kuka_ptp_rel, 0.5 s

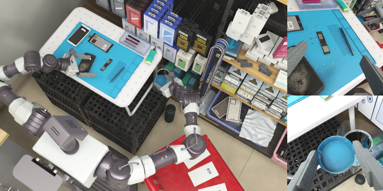R joints 73 39 -80 80 -43 14 -120, 641 -76 711, 27 74 -62, 94 -35 0, 65. L joints 16 79 -6 135 -48 -4 -80, 470 247 832, 61 -56 -56, -61 -78 11, 104. Torso joints 505. Camera -63 -432 2473, 31 20 -93, 54 -84 -1

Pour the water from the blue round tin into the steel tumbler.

R: PTP_REL {A1 -16.93, A2 4.82, A3 0.09, A4 17.25, A5 15.50, A6 -24.99, A7 3.87}
R: GRIP(60.8)
L: PTP_REL {A1 0.41, A2 -0.22, A3 -0.26, A4 -0.14, A5 -0.29, A6 0.01, A7 -0.03}
